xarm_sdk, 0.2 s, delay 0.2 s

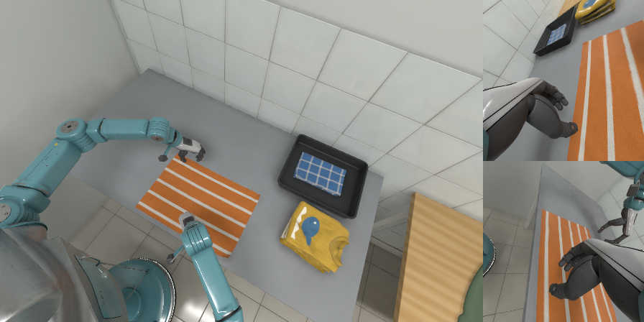R 470 -31 862, -4 -15 -99, 22 96 -15, 40, tips 15 19 124, 22 74 125, 4 75 125. L 634 216 863, -12 3 -99, -90 41 12, 40, tips 15 -20 124, 21 -74 125, 4 -74 125. Base. Camera 465 -226 1692, 35 33 -88, 77 -63 7
right.set_servo_cartesian([469.5, -31.3, 861.5, -171.3, -0.2, 166.8])
right.set_gripper_position(351)
right.move_thumb(15.0, 19.5, 124.1)
right.move_index(21.5, 73.7, 125.4)
right.move_middle(4.0, 74.6, 124.9)
left.set_servo_cartesian([633.6, 215.9, 863.3, 173.2, -1.3, -114.3])
left.set_gripper_position(350)
left.move_thumb(15.1, -19.6, 124.5)
left.move_index(21.1, -74.0, 125.2)
left.move_middle(4.0, -74.2, 125.2)
base.move(0.0, 0.0, 0.0)

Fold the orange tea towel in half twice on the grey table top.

right.set_servo_cartesian([451.1, 21.0, 862.3, -173.4, 0.3, 173.7])
right.move_thumb(15.2, 19.2, 124.1)
right.move_index(21.5, 73.8, 125.4)
right.move_middle(4.0, 74.7, 124.8)
left.set_servo_cartesian([626.5, 231.5, 863.3, 174.6, -0.3, -123.3])
left.set_gripper_position(351)
left.move_thumb(15.2, -19.8, 124.5)
left.move_index(21.1, -73.6, 125.1)
left.move_middle(4.0, -73.8, 125.1)
base.move(0.0, -0.1, 0.0)
